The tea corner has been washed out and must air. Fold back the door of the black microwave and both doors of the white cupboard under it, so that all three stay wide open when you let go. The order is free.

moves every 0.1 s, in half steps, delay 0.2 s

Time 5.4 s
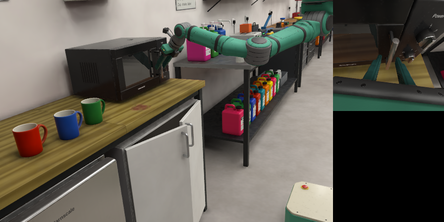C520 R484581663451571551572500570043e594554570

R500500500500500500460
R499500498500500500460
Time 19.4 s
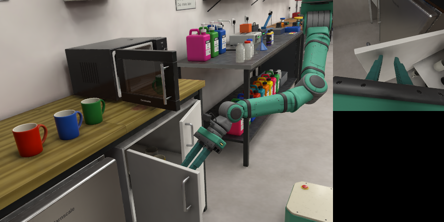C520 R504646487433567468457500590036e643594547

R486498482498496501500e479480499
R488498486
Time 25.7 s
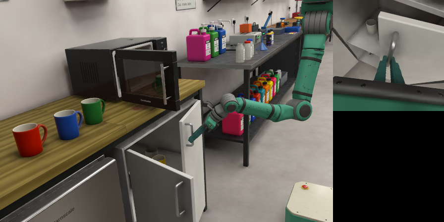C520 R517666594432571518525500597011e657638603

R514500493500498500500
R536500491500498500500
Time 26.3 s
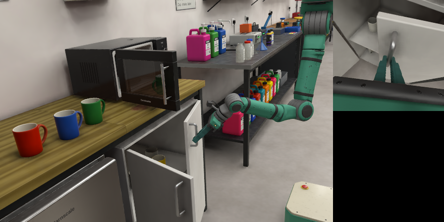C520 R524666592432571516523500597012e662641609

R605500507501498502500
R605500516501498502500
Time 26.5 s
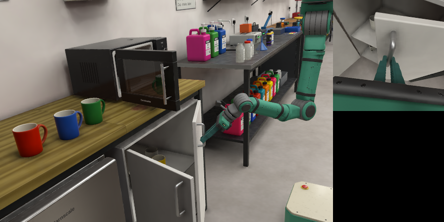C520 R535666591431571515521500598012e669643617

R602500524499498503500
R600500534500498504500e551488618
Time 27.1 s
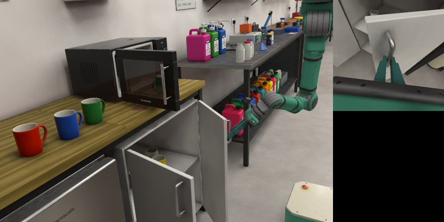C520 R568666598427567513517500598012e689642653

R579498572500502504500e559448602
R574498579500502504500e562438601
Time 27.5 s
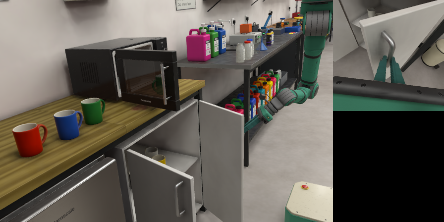C520 R588665610425565512515500599012e701632677

R555498595500504504500e569412584
R547498597501504506500e568408573
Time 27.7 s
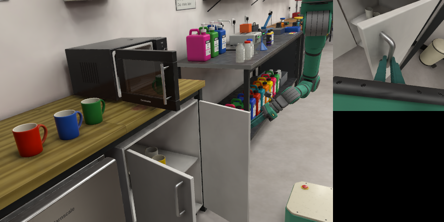C520 R596665619424563512515500599012e708624688

R538498597499502507500e563408562
R527498589e554416549
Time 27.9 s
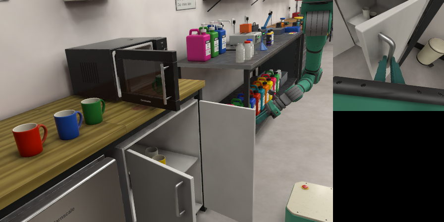C520 R602665628423562512515499599012e716615697

R516498575500502504500e541434533
R508498556e528454519
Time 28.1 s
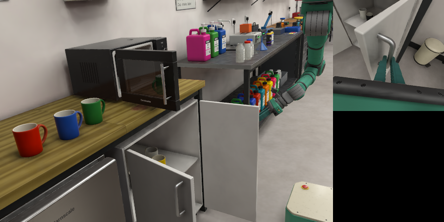C520 R607665638421560512515499599012e723605704

R501498538e517472512
R497498521499502503500e509488504
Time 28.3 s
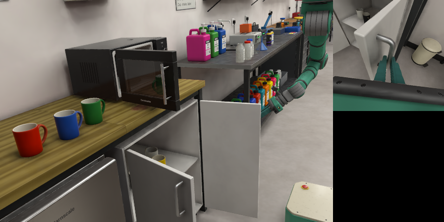C520 R610665646420559512515499599012e727597708

Re503496501
hold
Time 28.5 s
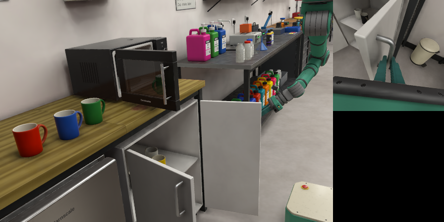C520 R611665650420559513515499599012e730593710

hold
R494498501498502501524
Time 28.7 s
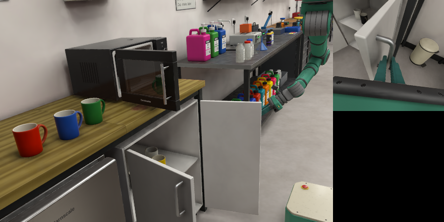C520 R611665651420559513515499599012e730592710

hold
hold
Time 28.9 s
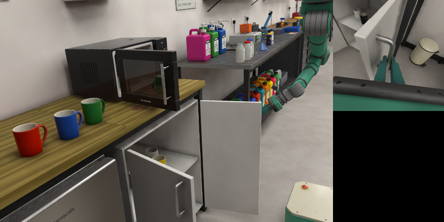C520 R611665651420559513515499599012e730592710

hold
R506500499
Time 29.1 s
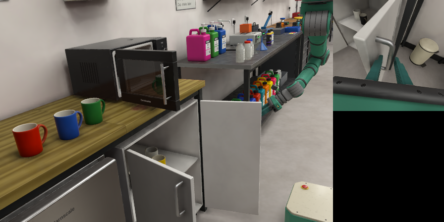C520 R610665651420558513516500599036e730593710

R519500497
R542502494e534482492
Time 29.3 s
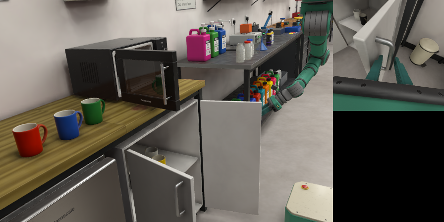C520 R611665651420558513516500599036e730593710

R564504490e550472488
R581508488e562462484
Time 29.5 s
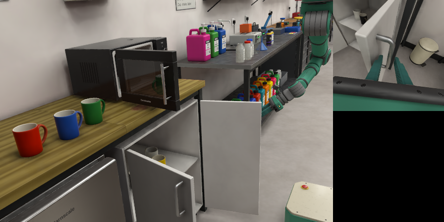C520 R613665651420558513516500599036e731592709

R589510490501498497500e562454484
R588512496502498495500e554450488
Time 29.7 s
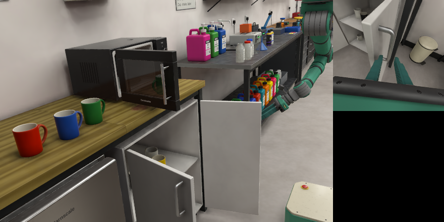C520 R622665650420558513516500599036e737589708

R579512500502498495500e545454491
R562512502e532464493
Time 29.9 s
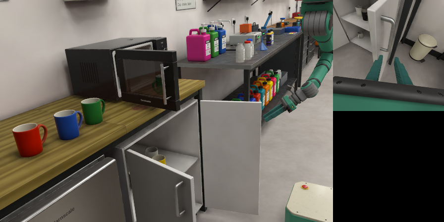C520 R632667649421559513516499599036e744584706

R539508502501500497500
R521504501
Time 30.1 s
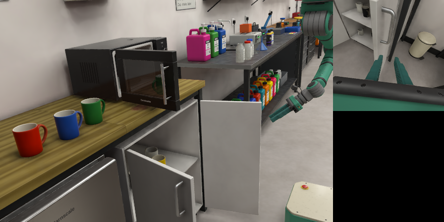C520 R640668649422561513515498599036e749579705

R507502501
hold
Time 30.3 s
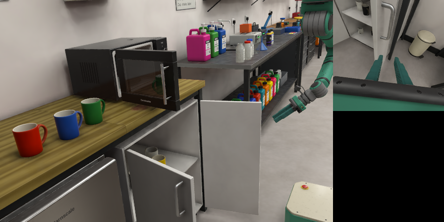C520 R643669649422561513515498599036e752576704

hold
hold
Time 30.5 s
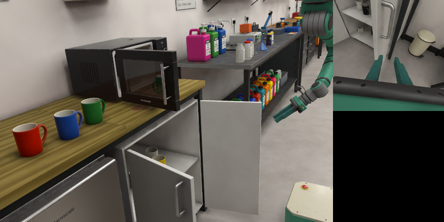C520 R644669649422561513515498599036e752576704

hold
hold
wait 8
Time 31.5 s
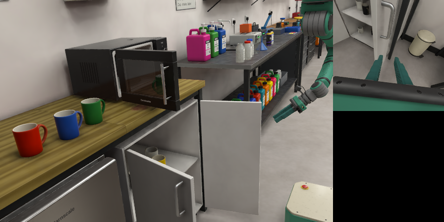C520 R644669649422561513515498599036e752576704

hold
hold
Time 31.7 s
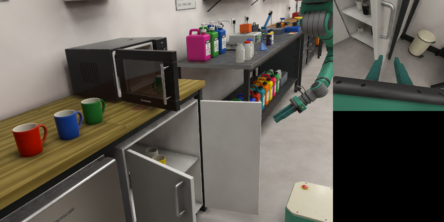C520 R644669649422561513515498599036e752576704

hold
hold
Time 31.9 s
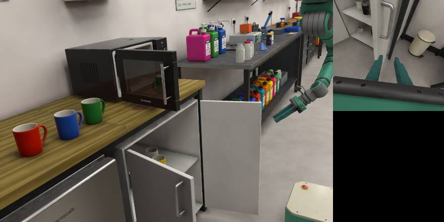C520 R644669649422561513515498599036e752576704

hold
hold
hold
hold
hold
hold
hold
R501500497
hold
hold
R499500503
R497500504
hold
hold
hold
hold
hold
hold
hold
hold
hold
R502498499
R504498498
R502500499
hold
hold
hold
hold
hold
hold
hold
hold
hold
hold
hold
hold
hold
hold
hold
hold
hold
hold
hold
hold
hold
R499500498
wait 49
R500500500
hold
hold
R501500502
R499498503
hold
hold
hold
hold
hold
hold
hold
hold
hold
hold
hold
hold
hold
hold
hold
hold
hold
hold
hold
hold
hold
hold
hold
hold
hold
hold
hold
hold
hold
hold
hold
hold
hold
hold
hold
hold
hold
done
